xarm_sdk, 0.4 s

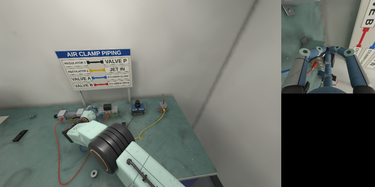R 638 453 956, 93 -18 -33, 18 -57 80, 12, tips 0 -15 146, 10 5 144, -13 7 146. Base. Head -7 38. Camera 59 199 1522, 79 -10 -61, -13 -99 0
arm.set_servo_cartesian([638.2, 452.7, 955.7, 112.5, -29.5, 67.7])
arm.set_gripper_position(69)
arm.move_thumb(0.0, -15.0, 145.7)
arm.move_index(10.0, 5.4, 144.4)
arm.move_middle(-13.0, 7.5, 146.0)
base.move(0.0, 0.0, 0.0)
head.move(-7.4, 37.5)

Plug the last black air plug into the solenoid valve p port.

arm.set_servo_cartesian([638.0, 451.3, 941.6, 112.5, -29.5, 67.8])
arm.set_gripper_position(49)
arm.move_thumb(0.0, -12.5, 144.6)
arm.move_index(10.8, 5.8, 144.8)
arm.move_middle(-11.3, 4.3, 144.8)
base.move(0.2, 0.0, 0.0)
